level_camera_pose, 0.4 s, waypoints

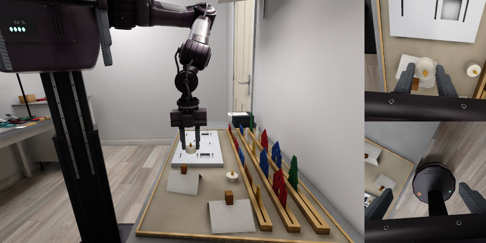R -166 -29 254, 0 100 0, -89 0 -45, 110. L 12 235 534, 0 100 1, 99 0 -13, 34. Base. Camera 349, -2 27 96, 100 7 0
R458493313500600500411500455110 L503559383500600501599500487034 B500500500

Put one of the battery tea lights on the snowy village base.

L516566404500600500599500487032 B500500499
